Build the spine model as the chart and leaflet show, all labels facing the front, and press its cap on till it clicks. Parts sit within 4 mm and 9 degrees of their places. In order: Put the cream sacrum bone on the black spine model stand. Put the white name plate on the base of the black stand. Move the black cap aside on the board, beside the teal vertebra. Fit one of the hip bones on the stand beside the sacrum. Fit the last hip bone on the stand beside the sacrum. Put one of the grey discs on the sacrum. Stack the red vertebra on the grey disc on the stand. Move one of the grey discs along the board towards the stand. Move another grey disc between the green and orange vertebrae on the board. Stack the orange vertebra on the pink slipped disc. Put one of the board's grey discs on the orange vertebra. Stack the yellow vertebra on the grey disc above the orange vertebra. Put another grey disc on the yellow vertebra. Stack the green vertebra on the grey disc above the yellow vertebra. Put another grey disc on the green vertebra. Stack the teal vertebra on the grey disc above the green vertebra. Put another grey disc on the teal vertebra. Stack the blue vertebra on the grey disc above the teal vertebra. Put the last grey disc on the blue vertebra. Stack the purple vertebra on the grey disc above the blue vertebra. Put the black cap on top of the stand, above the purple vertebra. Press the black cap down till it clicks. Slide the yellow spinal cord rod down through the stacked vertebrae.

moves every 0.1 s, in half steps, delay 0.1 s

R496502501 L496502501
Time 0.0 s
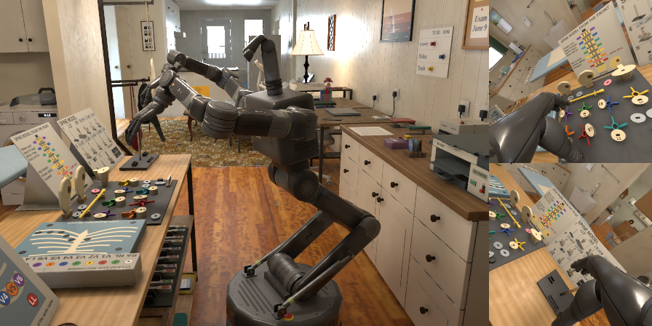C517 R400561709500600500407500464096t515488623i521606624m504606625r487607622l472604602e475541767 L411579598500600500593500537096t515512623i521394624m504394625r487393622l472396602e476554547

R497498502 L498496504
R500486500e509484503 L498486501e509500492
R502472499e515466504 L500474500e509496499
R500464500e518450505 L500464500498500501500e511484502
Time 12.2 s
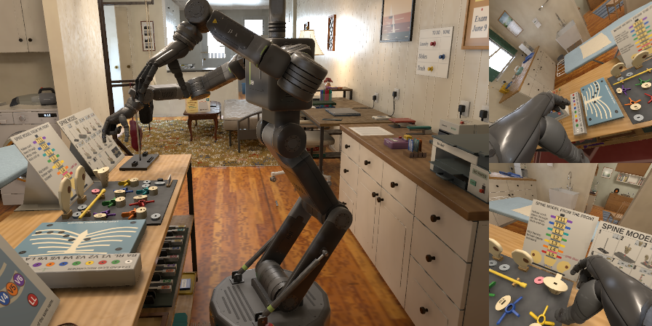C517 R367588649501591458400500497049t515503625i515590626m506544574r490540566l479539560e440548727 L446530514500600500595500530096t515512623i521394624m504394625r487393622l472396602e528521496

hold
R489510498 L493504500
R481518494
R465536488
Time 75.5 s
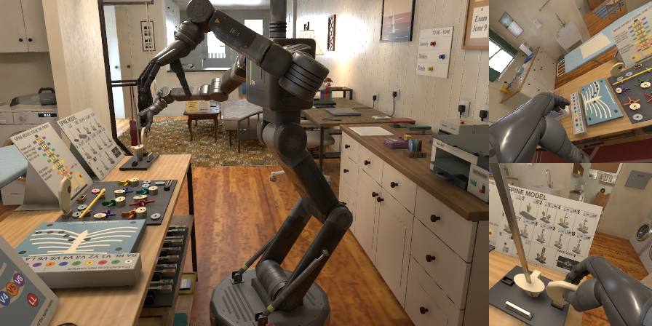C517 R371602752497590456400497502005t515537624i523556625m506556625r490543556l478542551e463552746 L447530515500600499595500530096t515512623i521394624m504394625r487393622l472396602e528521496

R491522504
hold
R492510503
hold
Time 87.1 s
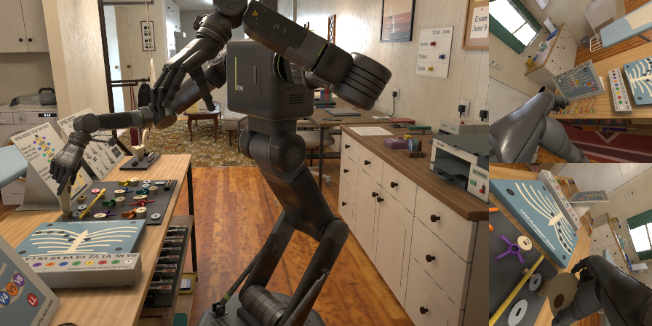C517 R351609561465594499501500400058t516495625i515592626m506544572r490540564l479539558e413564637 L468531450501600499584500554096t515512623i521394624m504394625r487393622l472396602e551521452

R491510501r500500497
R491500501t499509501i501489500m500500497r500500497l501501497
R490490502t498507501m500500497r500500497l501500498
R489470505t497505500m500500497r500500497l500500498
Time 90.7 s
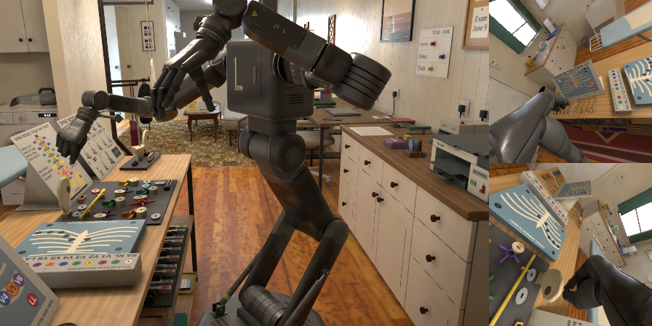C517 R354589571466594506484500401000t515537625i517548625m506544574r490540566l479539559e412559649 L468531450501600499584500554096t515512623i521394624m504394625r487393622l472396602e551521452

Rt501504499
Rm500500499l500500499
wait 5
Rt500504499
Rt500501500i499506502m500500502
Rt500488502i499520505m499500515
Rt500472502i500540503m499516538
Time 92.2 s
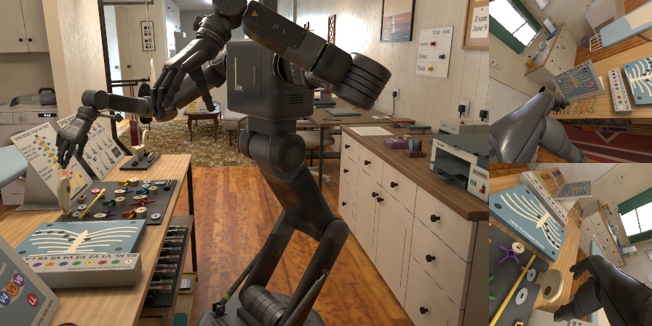C517 R354589571466594505484500401096t515491624i523602625m505602626r490540566l479539559e412559649 L468531450501600499584500554096t515512623i521394624m504394625r487393622l472396602e551521452

Rm501508499
hold
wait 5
R493506500499502498500t500512502i501496500m500494500
R490506500499506496500t500517502i501490500m500489500
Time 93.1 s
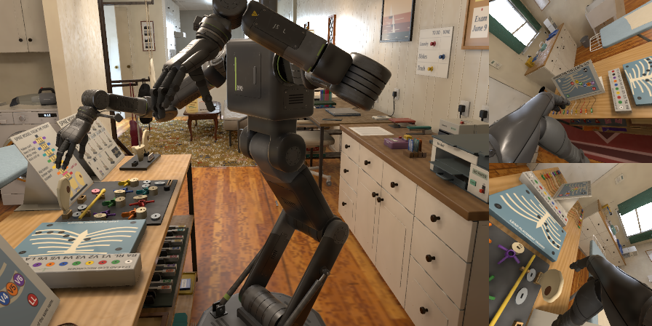C517 R354589571466594505484500401096t515488623i523603625m506606625r490540566l478539560e412559649 L468531450501600499584500554096t515512623i521394624m504394625r487393622l472396602e551521452

R487506499500514493500t500517501i500491500m500488500
R486506497499524488500t500512500i500494499m500488500
R483508500497536482500t500512500i500493499m500488500
R480508499494544477500t500514500i500490500m500488500
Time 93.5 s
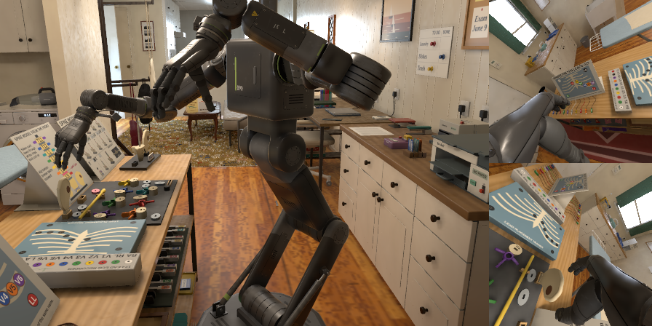C517 R353590571476597509468501405067t515509624i524591626m506589625r490540566l478539560e412560646 L468531450501600499584500554096t515512623i521394624m504394625r487393622l472396602e551521452

R480508499490548475500t500514500i500490500m500488500
R478508500490550475500t500511500i500489500m500488500
R480508502487552475500t500509500i500489500m500488500
R480508502484554477500t500501500i500488500m500489500
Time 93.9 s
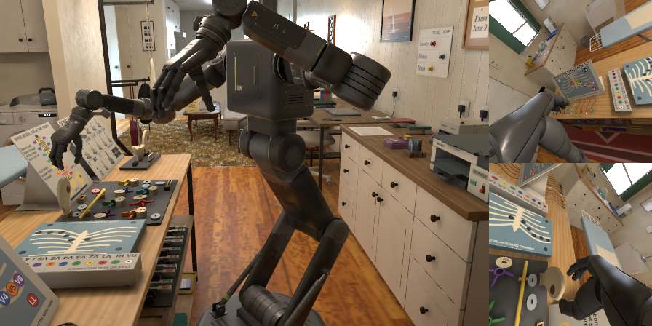C517 R351591571498600506436504423038t515523624i524577626m506574625r490540566l478539560e411561641 L468531450501600499584500553096t515512623i521394624m504394625r487393622l472396602e551521452

R481510504482556478500t500502500i500494500m500495500
R481510504481556479500t500502500i500494500m500496500
R482510503477554482500t500504499i500498499m500499499
R483510504477552484500t500501500i500497500m500498500
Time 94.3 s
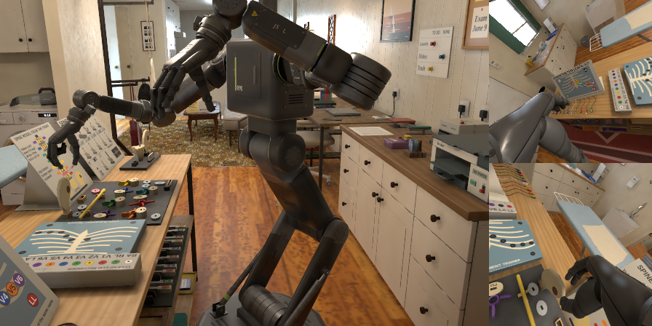C517 R349592571512599492414506450029t515525624i524569626m506568625r490540566l478539560e413564639 L468531450501600499584500553096t515512623i521394624m504394625r487393622l472396602e551521452

R485510506476550487500t500502500i500498500
R485510506476548490500t501505499i500496499m500497499r500500498l500500498
R486510505480542492500t500501500i500499500m501500500r499500500l501500500
R488510504482536495500t500499500m500501500
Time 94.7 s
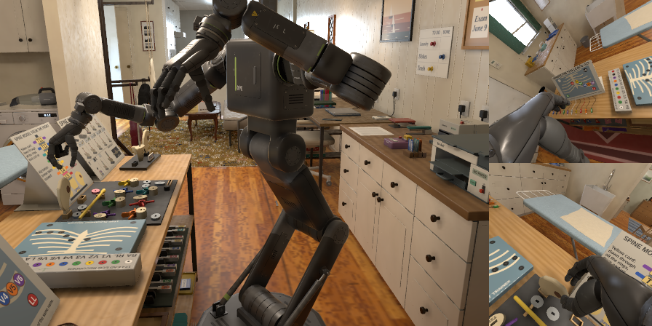C517 R347593572513594469401509485021t515530624i524565625m506565624r490540565l479539558e417568639 L468531450501600499584500554096t515512623i521394624m504394625r487393622l472396602e551521452

R488508501488524496500r500500501l500500501
R492508498492514498500
R492506498494508499500
R494508499499504498500
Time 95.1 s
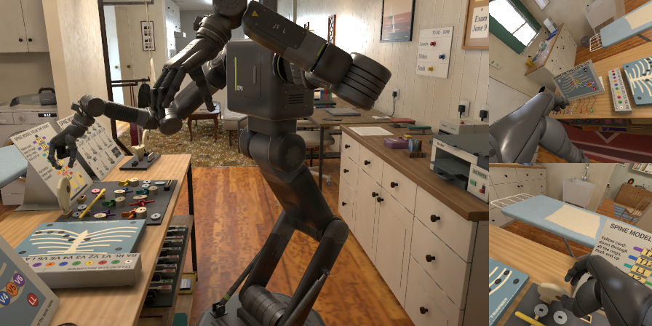C517 R347593572510591461400509497025t515527624i524567626m506567625r490540566l478539559e419571639 L468531450501600499584500554096t515512623i521394624m504394625r487393622l472396602e551521452

hold
hold
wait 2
R492504498
Re503490554
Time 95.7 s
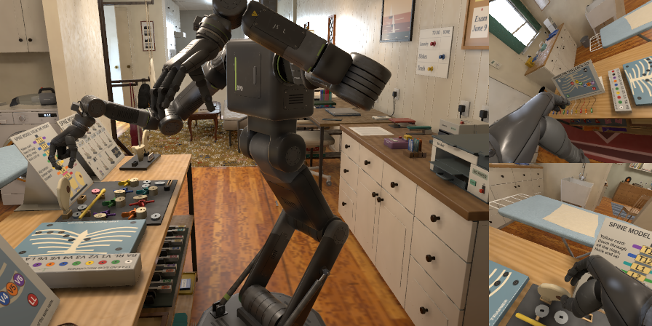C517 R347593572510592461401510498025t515527624i524567626m506567625r490540566l478539559e419571639 L468531450501600499584500553096t515512623i521394624m504394625r487393622l472396602e551521452

Re494472572
Re492462576
Re491458572
Re491456572
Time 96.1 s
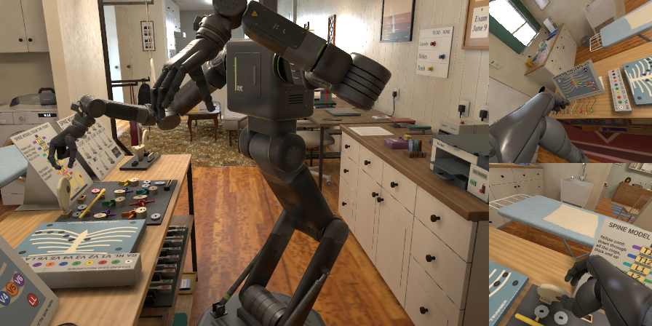C517 R347593572510592461400510498025t515527624i524567626m506567625r490540566l478539559e414563646 L468531450501600499584500553096t515512623i521394624m504394625r487393622l472396602e551521452

Re492454569
Re492450566
Re493450561 L495500496500500500500
hold
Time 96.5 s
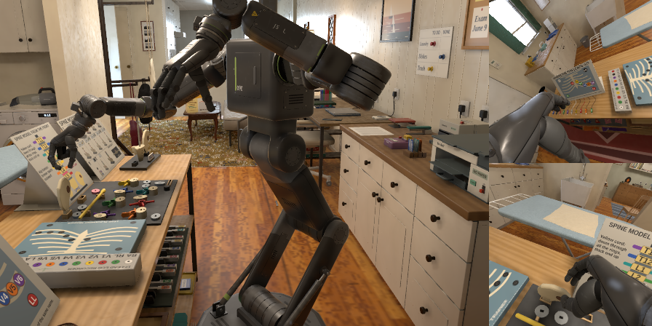C517 R347594572510592461400510498025t515527624i524567626m506567625r490540566l478539559e410554651 L468531450501600499584500554096t515512623i521394624m504394625r487393622l472396602e551521452

Re507478549
hold
hold
hold
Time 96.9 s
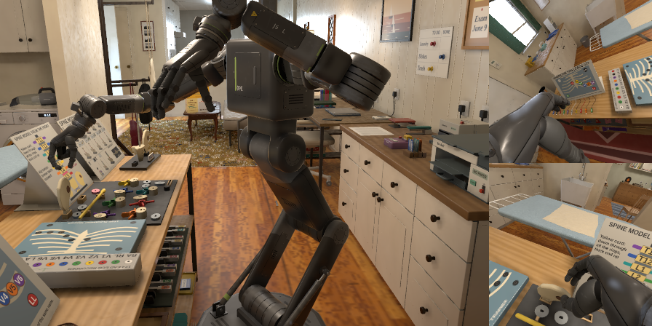C517 R347594572510591461401510498025t515527624i524567626m506567625r490540566l478539559e409553652 L468531450501600499584500554096t515512623i521394624m504394625r487393622l472396602e551522452

R493510493
R491518484497500499500
R489536474496500498500
R488550469496500498500
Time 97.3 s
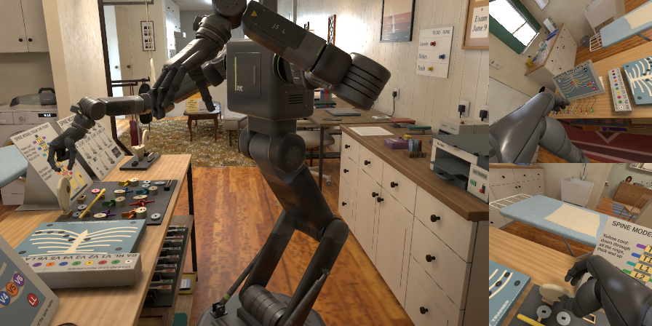C517 R346598568511591459401511498025t515527624i524567626m506567625r490540566l478539559e409554649 L468531450501600499584500554096t515512623i521394624m504394625r487393622l472396602e551521452

R490554475
R492550491t500502500i500497500m500498500
R492538498500500500500t500505500i500494500m500496500
R493526500m500496500
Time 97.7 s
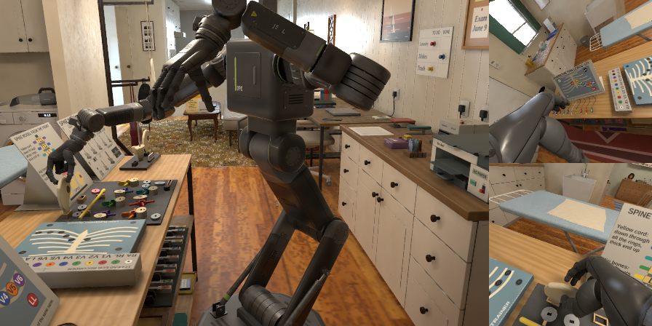C517 R346606566511590459401511497021t515529624i524564626m506565625r490540566l478539559e410558645 L468531450501600499584500554096t515512623i521394624m504394625r487393622l472396602e551521452

Rt500504500i500494500m500496500
Rt500503500i500494500m500496500
R492506498t500503500i500494500m500496500
Rt500504500i500494499m500495500
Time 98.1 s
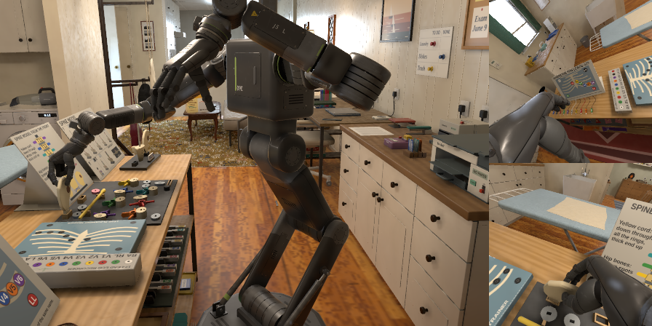C517 R346607566511590459401511497011t515533624i524557626m506560625r490540566l478539559e410558645 L468531450501600499584500554096t515512623i521394624m504394625r487393622l472396602e551521452

Rt500504500i500493499m500495500
Rt500499500i500499499m500495500
Rm500495500
Rm500497500
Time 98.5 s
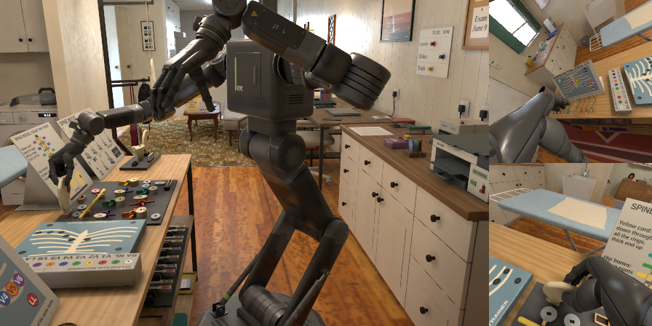C517 R346607566511590459401511497009t515532625i524555625m506555626r490540566l478539559e410558645 L468531450501600499584500554096t515512623i521394624m504394625r487393622l472396602e551521452

Rt501513496i498494498m500497498r500500499l501500499
Rt502523493i498489497m500494496r500500497l501500497
Rt503529489i497486495m499490494
R494508499m499489494r500500497
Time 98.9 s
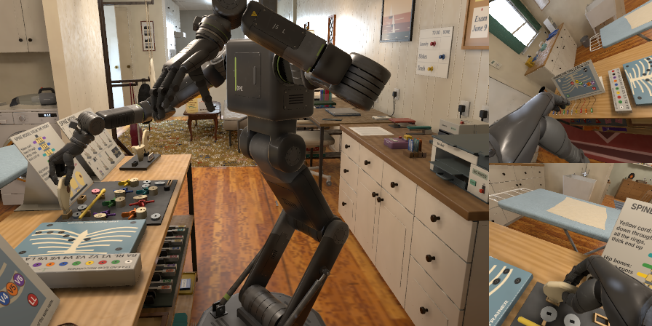C517 R346607566511590459401511497005t515535624i525554626m506555625r490540563l479539557e410558645 L468531450501600499584500554096t515512623i521394624m504394625r487393622l472396602e551521452

Ri496486494r500500497l501500498
R493508500t503525490l501501498
Rr500500497l500500498
R492508498r500500497l500500498
R493508497
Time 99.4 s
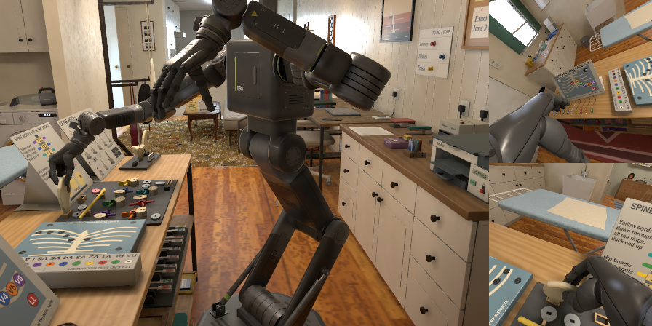C517 R346607566511590459401511497005t515535624i524554626m506555625r491540560l479539554e410558645 L468531450501600499584500554096t515512623i521394624m504394625r487393622l472396602e551522452

R497506495504500502500r500501498l500501498
R502504489512500506500
R509498482521500512500
R511488478522500514500i496486494r499501499l500501499
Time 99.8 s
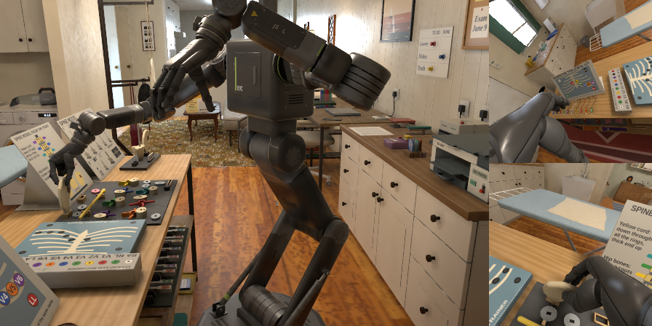C517 R347607565508593464400508498005t515535624i524554626m506555625r491541558l479540552e410559643 L468531450501600499584500554096t515512623i521394624m504394625r487393622l472396602e551522452

R510474479516500513500
R505458487510500508500
R501444497r500501499l500501499
R506442515502494499500
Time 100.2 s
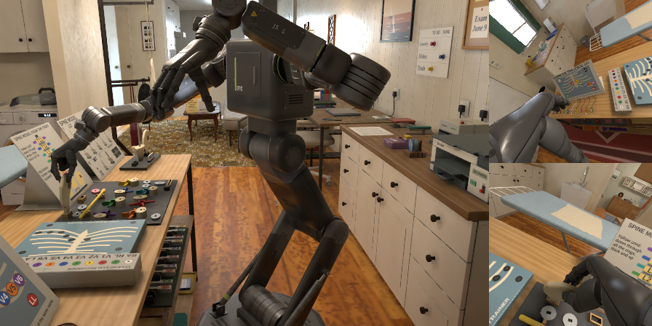C517 R350600562500597474400500498005t515535624i524553626m506555625r490541557l478541552e409557642 L468531450501600499584500554096t515512623i521394624m504394625r487393622l472396602e551521452

R520452540501480497500e508460599 L496500498
R536468565499468498500e522450633
R547480582499458498500
R553486587499452498500
